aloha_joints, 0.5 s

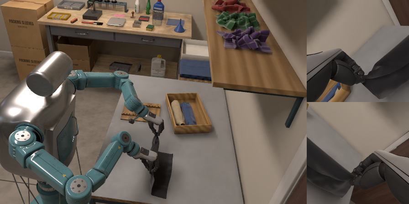R joints 86 30 -81 108 32 -83 76, 587 -92 947, 21 0 -98, 98 0 21, 0, tips 15 34 125, 23 49 125, 3 50 127. L joints 82 40 -76 112 33 -80 71, 586 150 947, 20 0 -98, -98 0 -20, 0, tips 13 -37 125, 20 -51 126, 4 -48 126. Torso joints 256. Base. Camera 642 -938 1960, -7 80 -59, 99 13 6
[1.439, 0.702, -1.321, 1.953, 0.578, -1.395, 1.233, 0.00, 0.013, -0.037, 0.125, 0.020, -0.051, 0.126, 0.004, -0.048, 0.126, 1.504, 0.530, -1.406, 1.877, 0.562, -1.451, 1.324, 0.00, 0.015, 0.034, 0.125, 0.023, 0.049, 0.125, 0.003, 0.050, 0.127, 0.256, 0.000, 0.000, 0.000]

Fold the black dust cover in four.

[1.344, 0.752, -1.339, 2.105, 0.584, -1.473, 1.308, 0.00, 0.017, -0.061, 0.117, 0.019, -0.037, 0.121, 0.005, -0.040, 0.122, 1.411, 0.564, -1.423, 2.025, 0.570, -1.540, 1.400, 0.00, 0.017, 0.058, 0.116, 0.020, 0.036, 0.119, 0.005, 0.040, 0.121, 0.256, 0.000, 0.000, 0.000]
